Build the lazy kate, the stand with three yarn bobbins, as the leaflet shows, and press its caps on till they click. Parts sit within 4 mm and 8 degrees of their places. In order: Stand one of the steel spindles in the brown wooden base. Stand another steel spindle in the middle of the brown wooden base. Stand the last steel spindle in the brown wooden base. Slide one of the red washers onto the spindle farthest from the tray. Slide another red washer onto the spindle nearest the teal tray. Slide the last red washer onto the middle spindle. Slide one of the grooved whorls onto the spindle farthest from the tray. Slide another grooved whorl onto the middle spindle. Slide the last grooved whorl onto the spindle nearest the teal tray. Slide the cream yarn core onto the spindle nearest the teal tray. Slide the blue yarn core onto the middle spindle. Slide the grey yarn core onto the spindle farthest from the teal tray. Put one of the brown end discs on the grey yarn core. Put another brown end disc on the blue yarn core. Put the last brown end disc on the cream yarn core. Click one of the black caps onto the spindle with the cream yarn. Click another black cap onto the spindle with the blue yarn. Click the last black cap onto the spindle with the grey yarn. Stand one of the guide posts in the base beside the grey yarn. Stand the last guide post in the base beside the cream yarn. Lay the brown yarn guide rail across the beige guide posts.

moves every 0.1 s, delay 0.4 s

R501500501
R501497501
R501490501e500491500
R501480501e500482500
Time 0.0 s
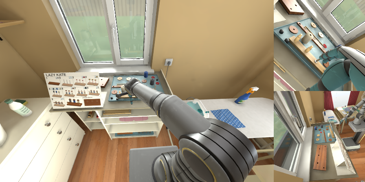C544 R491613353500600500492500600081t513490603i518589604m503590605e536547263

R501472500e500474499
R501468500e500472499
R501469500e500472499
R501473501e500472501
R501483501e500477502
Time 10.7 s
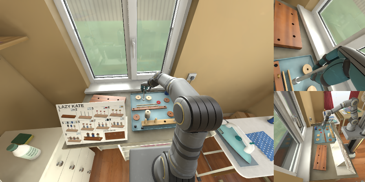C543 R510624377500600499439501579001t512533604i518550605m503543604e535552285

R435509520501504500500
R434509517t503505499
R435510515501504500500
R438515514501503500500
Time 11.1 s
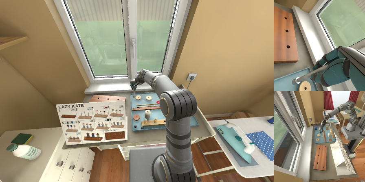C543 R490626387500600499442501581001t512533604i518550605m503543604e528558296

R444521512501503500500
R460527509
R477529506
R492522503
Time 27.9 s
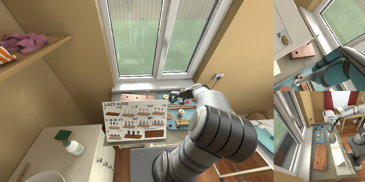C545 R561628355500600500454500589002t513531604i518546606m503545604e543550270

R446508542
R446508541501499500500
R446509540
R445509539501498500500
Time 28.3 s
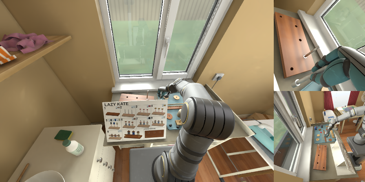C545 R544631369500600499452501588002t513531604i518546606m503545604e542552279

R445509539
R446508538
R449508536501499500500
R459512529
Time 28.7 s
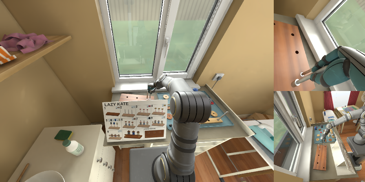C545 R526634383500600500451501587002t513531604i518546606m503545604e538556290

R471515521501499501500
R485512511
hold
hold
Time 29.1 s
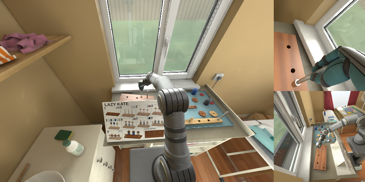C545 R508637395501600500449501586002t513531604i518546606m503545604e531564301

hold
hold
hold
hold
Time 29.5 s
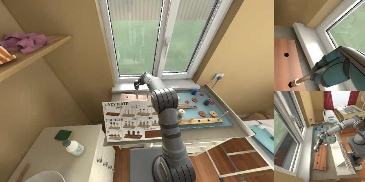C545 R500641400500600500448500586002t513531604i518546606m503545604e527569306

R502499500
hold
hold
hold
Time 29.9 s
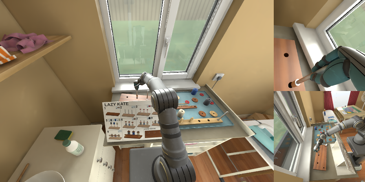C545 R500641401500600500448500586002t513531604i518546606m503545604e527569306

hold
R501502499
R501504499501500501500t501507498m501500500
R502506499502500502500
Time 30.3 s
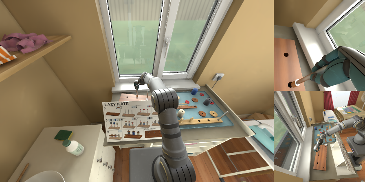C545 R500641401500600500448500586002t513531604i518546606m503545604e528569306

R502506499502500502500
R501507499502500502500
R501507500502500502500
R501507500503500502500
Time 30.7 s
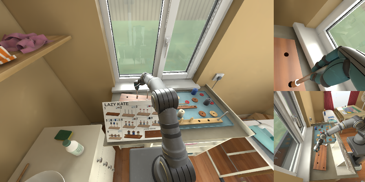C545 R500642400500600501449499586002t513531604i518546606m503545604e528569306

R502506500
R501506499
R501507499
R500507500
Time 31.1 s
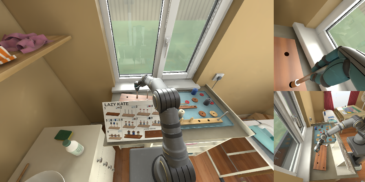C545 R501644400497600503449496586002t512531604i518546606m504546605e529569306

R501507500
R501507500
R501507500
R501506500
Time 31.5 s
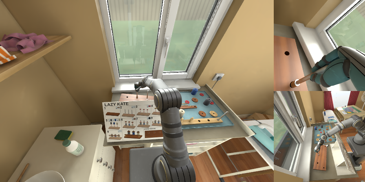C545 R501647400496600505449494586002t512531604i518546606m504546605e531569307

R501506500
R501506500
R500507499
R500507499
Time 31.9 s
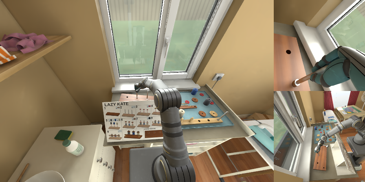C545 R501649400496600505449494586002t512531604i518546606m504546605e531570308

R500507500
R501506500
R501504500
hold
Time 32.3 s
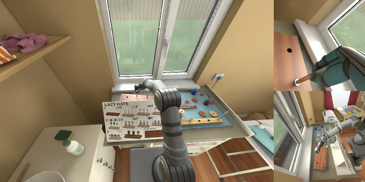C545 R501651400496600505449494586002t512531604i518546606m504546605e531571308

R501499500
Rt503507499
hold
hold
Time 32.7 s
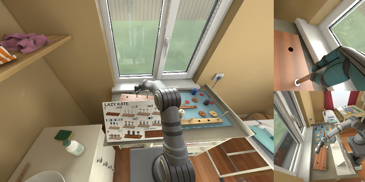C545 R501653400496600505449494586002t512531604i518546606m504546605e532571309

hold
hold
R500500500t501505499i499496499
Rt500501500i500499500
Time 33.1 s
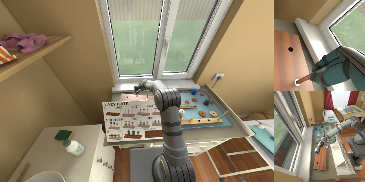C545 R501653400496600505449494586002t513531605i518546606m504546605e532571309

Rt499499500i500501500m500501500
Rt499498500i500501500m500502500
Rt500498500i500502500m500503500
Rt500498500i500503500m500503500
Rt500494499i500507499m500507500
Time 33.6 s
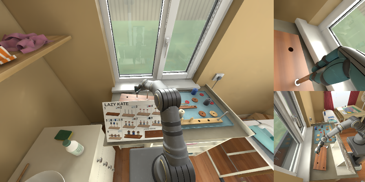C545 R501653400496600505449494586003t514530606i518547606m504546605e531571309

Rt500494499i500508499m500507500
hold
Ri499503500
Rt499499500
hold
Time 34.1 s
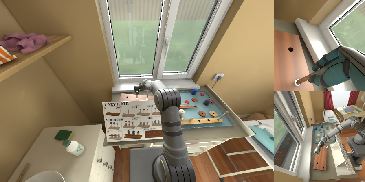C545 R501653400496600505449494586013t513526605i518551605m504551605e531571309

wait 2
R501488500t500501500
R501474500
R501455500
R501442499
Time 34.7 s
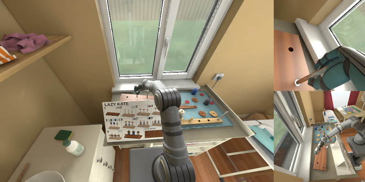C545 R501653400496600505449494586021t512522605i517556605m504555605e531571309

R504433499
R508430497t500499500m500501500
R521437493500502500500
R535447488500505500500
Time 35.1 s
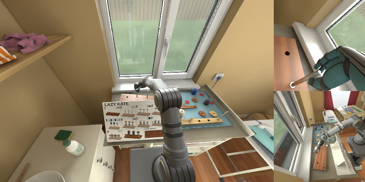C545 R501644400496600505449494586020t513523605i517556605m504555605e531569307

R551466482499510500500
R561482479499513500500
R568496477498515500500
R569503476498514500500
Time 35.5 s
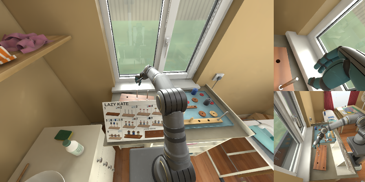C545 R505622399496600506450493586021t512522605i517556605m504556605e531563300

R570506476499514500500
R569507476499514500500
R569507476499514500500
R569507476498513500500
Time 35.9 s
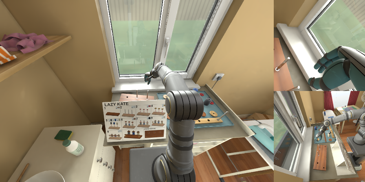C545 R524616392497600505462494592021t512522605i517556605m504556605e536556291

R569506476498513500500
R570506476499513499500
R569506476499514499500
R570507476499514499500
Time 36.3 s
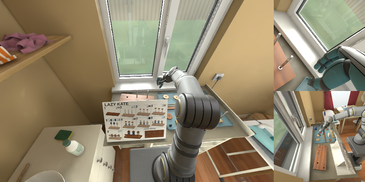C545 R547618384497600505478495597021t512522605i517556605m504556605e540553284

R569507476499514500500
R569507476499513500500
R569507476499513500500
R569506476499513500500
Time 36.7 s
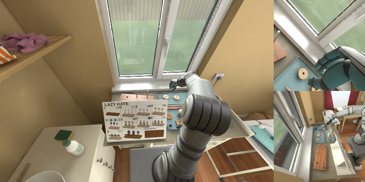C545 R570620376498600504493496600021t512522605i517556605m504556605e544552281

R570507476499514499500
R569506477499514499500
R569507476499514499500e519512516
R568507476499513500500
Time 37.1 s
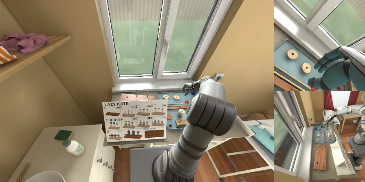C545 R593623368498600503508497600021t512522605i517556605m504556605e548553282

R569507476499513500500
R569507477499513500500
R569507476499514499500
R568507476499514499500
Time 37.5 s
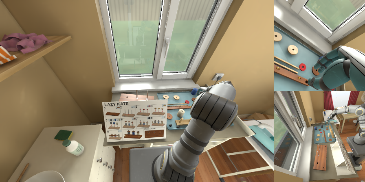C545 R616625361499600502524498597021t512522605i517556605m504556605e554556286

R567506476499514499500
R565507477499513499500
R558511480500512499500
R548517483500510499500
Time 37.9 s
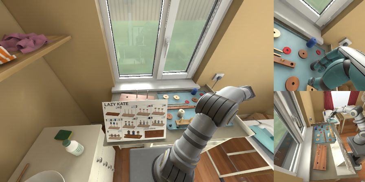C545 R640627353499600501538499592021t512522605i517556605m504556605e563562291

R533524489500507499500
R520528494
R509522498
hold
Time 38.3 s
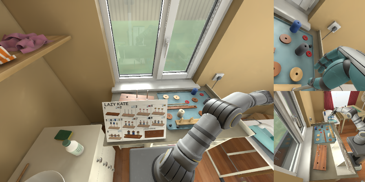C545 R661630345500600500552500586021t512522605i517556605m504556605e576572294

R500504500
hold
hold
hold
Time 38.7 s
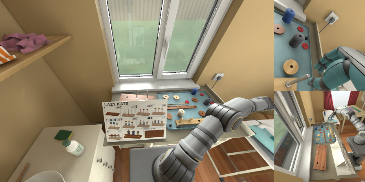C544 R669638343500600500556500583021t512522605i517556605m504556605e583579295

hold
hold
R499499501
R498499501
hold
R499500500
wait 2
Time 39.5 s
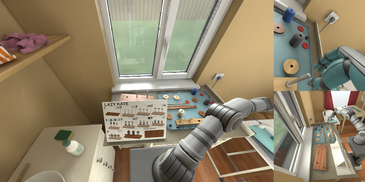C545 R668639343500600500555500583021t512522605i517556605m504556605e582579294

R500507500
R499515501
R499525501
R499530501
R500532500
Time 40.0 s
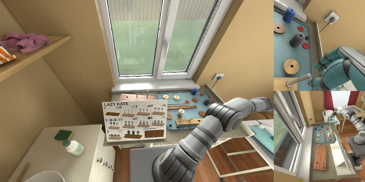C545 R667639343500600500555500583021t512522605i517556605m504556605e582579294

R500528500
R500519500
hold
hold
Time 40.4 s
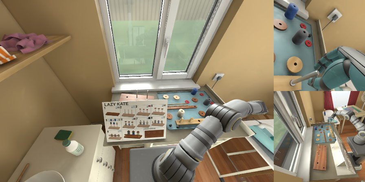C545 R667647343500600500555500583021t512522605i517556605m504556605e583581295

Rt500504500i500498500m500498500
Rt500506500i500496500m500496500
Ri500495500
Rt500506500i500495500m500496500
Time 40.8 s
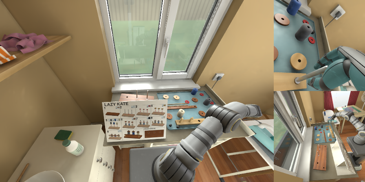C544 R668653343500600500556500583021t512522605i517556605m504556605e585583296

Rt500505500i500495500m500496500
Rt500505500i500495500m500496500
Rt500506500m500496500
Rt500500499i500500499m500495500
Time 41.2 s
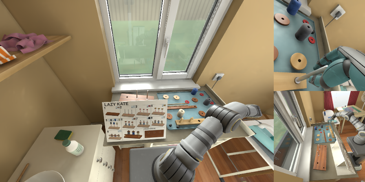C545 R667653343500600500555500583013t513527605i517552605m504553605e584583295

R499500501i500500499
Rm499495500
Rt500502500m499499500
Rt501507498i500497499m500500499
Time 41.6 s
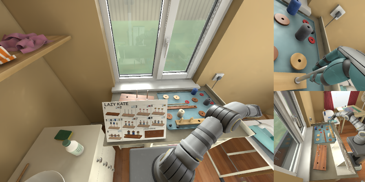C545 R667653343500600500555500583006t512531605i518549606m504548605e585583295

Rt501509498i500495499m500500499
hold
hold
R500490500i499494498
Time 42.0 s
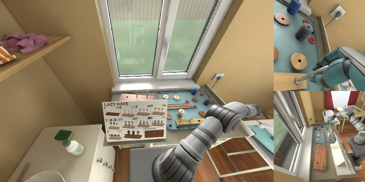C545 R667653343500600500555500583005t512530605i518550605m503544605e584583295

R500480500
R500468500
R499459500
R499448501
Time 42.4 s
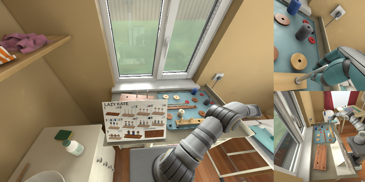C545 R667653343500600500555500583002t512533604i518550606m503545604e584583295

R499438501
R499432501
R497430501
R491431502
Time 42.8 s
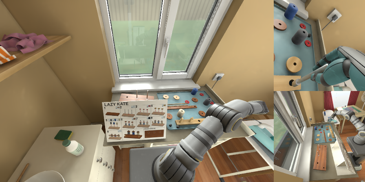C544 R668643343500600500556500583002t512532604i517549606m503544604e584580295

R481434504e489487499
R466444508500498501500e476477501
R452455512500496501500
R441472514500494500500
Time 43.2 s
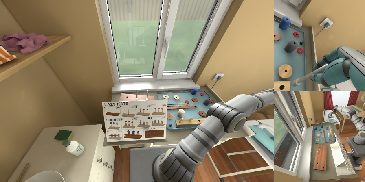C544 R668621344500600500556500583002t512532604i517549606m503544604e582577293

R435486515500493500500
R432497516500493500500
R431503516499493501500
R431505516499494501500
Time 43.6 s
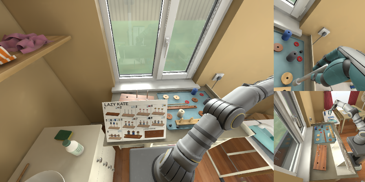C544 R657603346500600500554500584002t512532604i517549606m503544604e575570293

R431506516499494501500
R432506517500494500500
R432506517500493500500
R432506518500493501500
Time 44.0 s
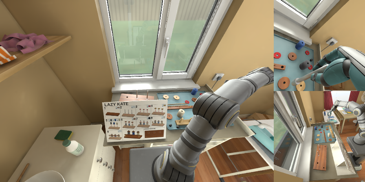C545 R633602351500600500547500588002t512532604i517549606m503544604e558558288

R432505518500494501500
R432505519499494501500
R432505519500494500500
R432506520500494500500
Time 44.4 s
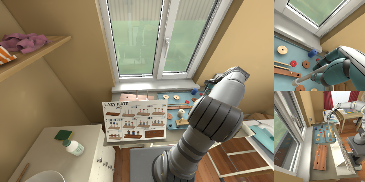C545 R611604356501600500540499591002t512532604i517549606m503544604e547552278

R433506520500494500500
R433506521500494501500
R433505521500493501500
R433506522500493501500
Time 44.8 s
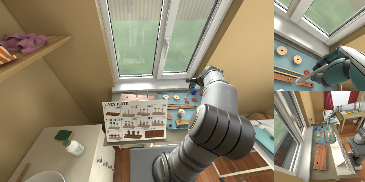C544 R588605362500600500535500593002t512532604i517549606m503544604e541549270

R434506523500493500500
R434506524500494500500
R434505524500494500500
R434506524500494500500
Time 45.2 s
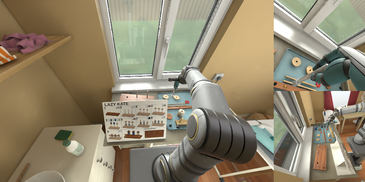C545 R566608369500600500527500596002t512532604i517549606m503544604e542549268

R435506525500494501500
R435506526500494501500
R435505527500494500500
R435506526500494500500
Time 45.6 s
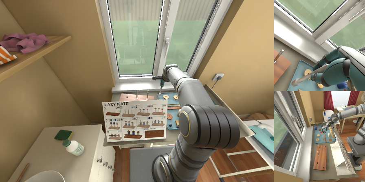C545 R543610376500600500520500598002t512532604i517549606m503544604e539550272

R435506526501494500500
R436506526501494501500
R436506527501493501500
R437509527500492501500
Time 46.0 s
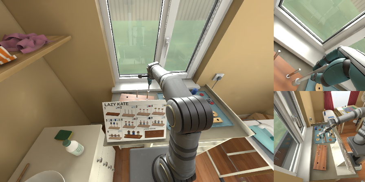C545 R521612385500600499514501599002t512532604i517549606m503544604e533552281

R438514526500492500500
R442525524500493500500
R449536521501495500500
R462548516
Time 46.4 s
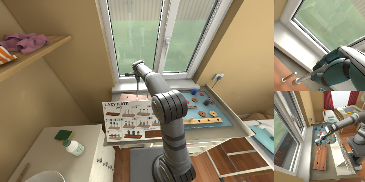C545 R500614394500600500506500600002t512532604i517549606m503544604e526558291

R474554511
R486552506
R494542503
R499526501
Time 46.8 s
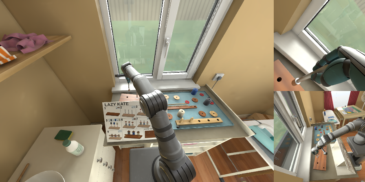C545 R481623401501600499499501600002t512532604i517549606m503544604e517570303

R501512500
Rt502505498i500493497m500501500
hold
hold
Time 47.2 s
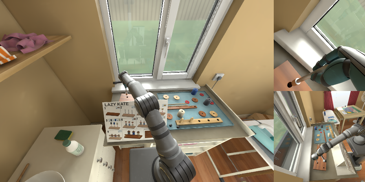C545 R475639403501600500498500600002t512532604i517549606m503544604e512578307

hold
hold
R502499500
R503499500
